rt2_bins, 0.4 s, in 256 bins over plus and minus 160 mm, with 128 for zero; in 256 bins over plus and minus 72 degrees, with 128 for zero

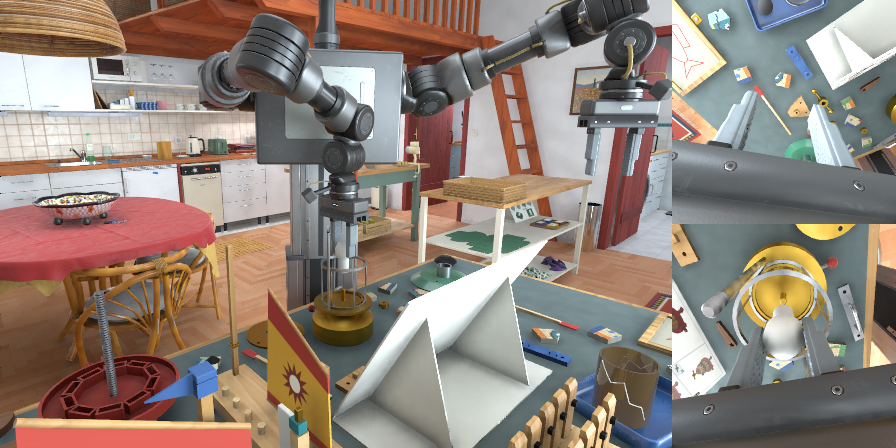R 270 34 206, 0 0 -100, -82 -57 0, 36. L 478 490 403, 0 0 -100, -22 -98 0, 52. Base. Camera 1167 -105 490, -96 13 -24, 14 99 0

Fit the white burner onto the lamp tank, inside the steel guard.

0 128 128 102 128 128 128 255 128 128 128 128 128 128 135 128 128 128
